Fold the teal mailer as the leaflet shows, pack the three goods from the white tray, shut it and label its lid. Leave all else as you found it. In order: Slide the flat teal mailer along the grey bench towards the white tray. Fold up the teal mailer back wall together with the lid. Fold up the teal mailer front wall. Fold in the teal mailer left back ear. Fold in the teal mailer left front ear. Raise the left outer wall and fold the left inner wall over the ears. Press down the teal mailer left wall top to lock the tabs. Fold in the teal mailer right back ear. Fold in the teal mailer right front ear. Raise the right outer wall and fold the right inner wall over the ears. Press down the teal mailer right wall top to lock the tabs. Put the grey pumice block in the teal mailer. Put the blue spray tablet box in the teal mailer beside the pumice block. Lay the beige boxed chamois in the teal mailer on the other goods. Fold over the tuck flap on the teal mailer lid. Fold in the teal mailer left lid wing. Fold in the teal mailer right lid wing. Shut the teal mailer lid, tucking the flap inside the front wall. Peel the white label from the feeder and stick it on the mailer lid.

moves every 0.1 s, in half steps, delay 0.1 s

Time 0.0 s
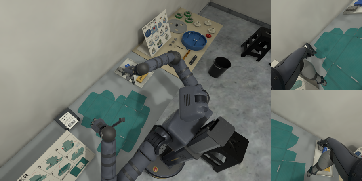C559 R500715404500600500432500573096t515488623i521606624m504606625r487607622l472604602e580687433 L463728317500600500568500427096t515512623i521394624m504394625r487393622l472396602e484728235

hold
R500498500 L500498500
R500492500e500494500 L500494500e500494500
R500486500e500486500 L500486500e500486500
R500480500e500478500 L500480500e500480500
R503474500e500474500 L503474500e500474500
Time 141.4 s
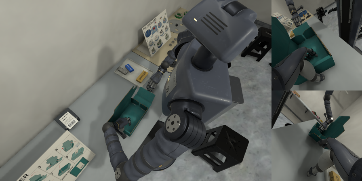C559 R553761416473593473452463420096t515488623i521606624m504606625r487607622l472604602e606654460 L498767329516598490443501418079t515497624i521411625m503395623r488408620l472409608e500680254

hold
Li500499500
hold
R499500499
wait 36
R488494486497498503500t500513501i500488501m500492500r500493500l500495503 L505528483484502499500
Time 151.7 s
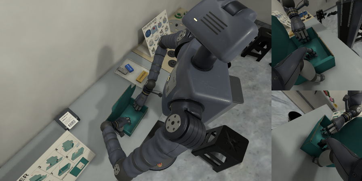C559 R525765373493600504446500416032t518535624i521582625m504582625r486572621l472586609e561672455 L498766329523596485443501418078t515497624i521411625m503397624r488408620l472410609e499681257

Rt505533486i500482496m500482494r501483494
Rt504534486i500482496m501482494
Rt503534485i500482495m501483493
Rt503533484i500483494m501484492r502489496
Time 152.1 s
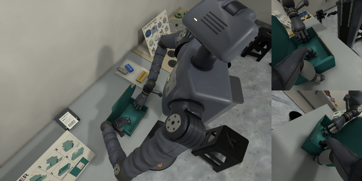C559 R526765374494600505446501416010t518541624i522566624m503566623r484564619l470585610e561672455 L498766329523596485443501418078t515497624i521411625m503398624r488409620l472410609e499681257

Rt502533483i499483493m501484491r502490496
hold
hold
Rt499518489r502490495
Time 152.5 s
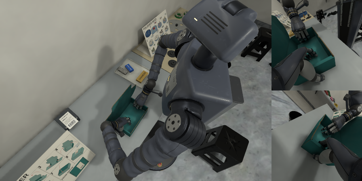C559 R526765374494600505446501416003t518542624i525560623m504560621r485560617l470585610e561672455 L498766329523596485443501418077t515497624i521411625m504398624r488409619l472410609e499681257

Rt498514492i498489495m501490494r501492496 L507528481
Rt499505498i499496499m500497499r500497499l501500500 L508530480492502511500
Rt500502501i500502501m500502501r500503501l500501500 L508532480498502523500
Rt500501501i501504501m499504501r500505501l500503500 L508532480502502527500e512496473
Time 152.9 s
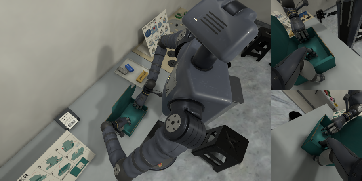C559 R525765373494600505446501416005t518539624i524558622m504558620r485558616l470585610e561672455 L498767329520597487443501418078t515497624i521411625m504398623r488409620l472410609e499681256

Rt501500500i501505501m500505501r499505501l501503500 L507534481502502527500
Rt500499499i501506500m500505500r499505501l501504499 L504534484502500530500
R496498499t499482498i499515501m500515502r499513503l500508497 L504536484501500528500
R501482501496500499500t498472497i499522502m500520503r501516503l499513495 L503536486498500520500
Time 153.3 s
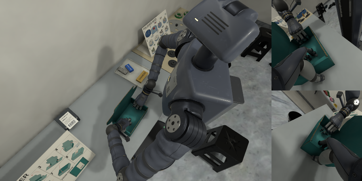C559 R525765373493600505446500416013t518536625i525563623m504563622r484563618l469588609e561672455 L498767328502600498443500418078t515497624i521411625m505397623r487412621l472410609e503679248

R503464506493500499500t498474498i498517502m500517503l500510496
R503452508491500497500t498489500i497508501m500508502r503509501l503504498
R502450510489500497500t499500501i497499500m500500501r502503501l504499501
R503452511487500499500i498497500l503497502
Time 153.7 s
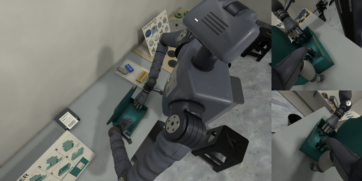C559 R526758374494600500446497416058t516510623i523584625m504583625r486579621l469600605e563668459 L498767328497600503443501418078t515497624i521410624m504399624r487412621l472410609e504678246

R505456513487500499500i499497500m500498500r501500500l501495502
R506466517487500496500t500501500l501494502
R509480522487500496500l500495502
R508498524490500499500l500495502
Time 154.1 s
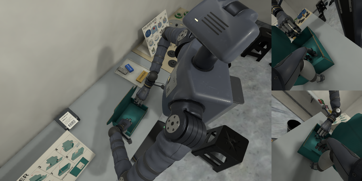C559 R528749376495599491446490417053t515513624i521580625m504581625r487581621l472594607e566660464 L498767328497600503443501418078t515497624i521410624m504399624r487412621l472410609e504678246

R508512521l500494502
R505522513499500499500l500494501
R502524504l500494500
R499520504
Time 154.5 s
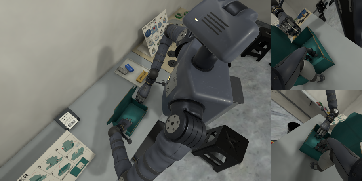C559 R530749379495599486446486417052t515513624i521580625m504580625r487581621l472587609e569658466 L498767328497600503443501418078t515497624i521410624m504399624r487412621l472410609e504678246

Rl500498500
Rm501501503
hold
hold
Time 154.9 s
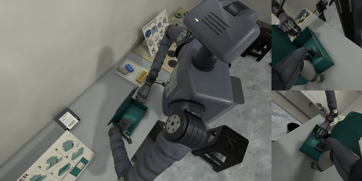C559 R530750379494599485446484417052t515513624i521580625m504580623r487581621l472583609e570659465 L498767328497600503443501418078t515497624i521410624m504399624r487412621l472410609e504678246

R502524507m500501503
R503532508m500500503
R506538511m500500504
R506542514
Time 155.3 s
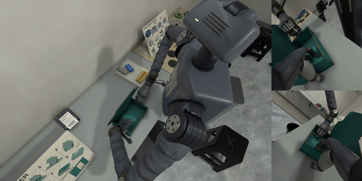C559 R530750379493598484446483417052t515513624i521580625m504581623r487581621l472583609e571659465 L498767328497600503443501418078t515497624i521410624m504399624r487412621l472410609e504678246

R506542514
Rm500500506
hold
hold
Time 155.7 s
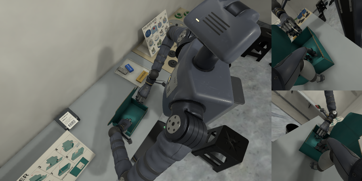C559 R530751379491598482447480418053t515513624i521581625m504581623r487581621l472583609e573660465 L498767328497600503443501418078t515497624i521410624m504399624r487412621l472410609e504678246

R503518508t500491500i500509500m501510506r500509500l501506500 L498528490
R502496504i500511500m501511506 L498518490
R502480507i500508500m501512504 L498508490
R506470514i500502500m500507500l500502499 L498500493
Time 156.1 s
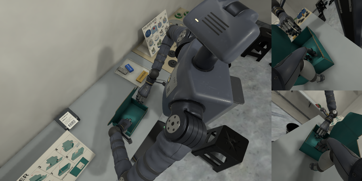C559 R531750380493599485446483418064t515508624i521587626m504586628r487587621l473589609e572658466 L498767328497600502443500418078t515497624i521410624m504399624r487412621l472410609e504678245

R522472541504500496500i500499500m499498497 L498488493
R534486563506502497500m499496497 L500474494t500504500i500496500r500491500l500493497
R531500580l499503499 L501464499t500505500i500494500m500502500l500494498
R516508587503502497500m500499499 L501460501t500505500l500496499
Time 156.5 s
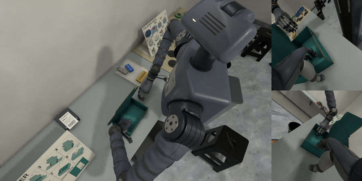C559 R534745388496599488445488418070t515504624i521589625m504590627r487589621l473587610e575649470 L498764327495600498443495418077t515497624i521410625m504402625r487411621l472409608e504677243

R488512588504502498500 L499458499l500499500
R459510583504502498500 L496458496l500499499
R441510579506502497500 L496458490
R430508579506502497500 L495458487
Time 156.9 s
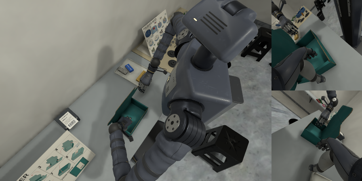C559 R533746407497599490444490418070t515504624i521589625m504589626r487589621l473589609e576639473 L498755327494600498443494418084t515502624i521405625m504404625r487404621l472405607e502673240

R427508579504502498500 L491462483499500501500
R427508579504502498500 L487466479
R427508579504502498500e456490497 L481474474496498504500
R425508578504504498500e459500494 L477478472496498507500
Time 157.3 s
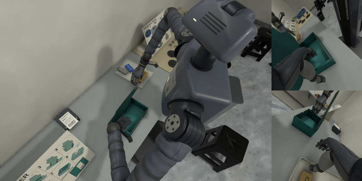C559 R518748424498600493442493419070t515504624i521589625m504589626r487589621l473589609e563634474 L496746323493600497443493418084t515502624i521405625m504404625r487404621l473407608e502668235

R427508577504504498500e466510492 L474482469495498509500
R427508577506502500500e470516491 L472484468495498509500
R430510579506502497500 L471486467495496509500
R430510579504502498500 L471484467495496509500
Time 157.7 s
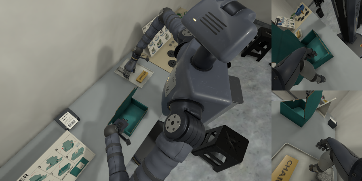C559 R502749441499600496440496420070t515504624i521589625m504589626r487589621l473589609e556635472 L490742316487599493445487417084t515502624i521405625m504404625r487404621l473407608e502663231

R427508579506502500500 L470484468495498509500
R431508572506502500500 L472486471496498507500
R457504545 L485492481
R485502516 L496498493
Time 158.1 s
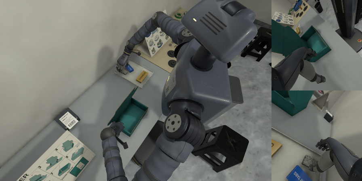C559 R487751458500600499439499421070t515504624i521589625m504589626r487589621l473589609e545640468 L484738309481598489448481417084t515502624i521405625m504404625r487404621l473407608e502659227

R500500503
hold
hold
hold
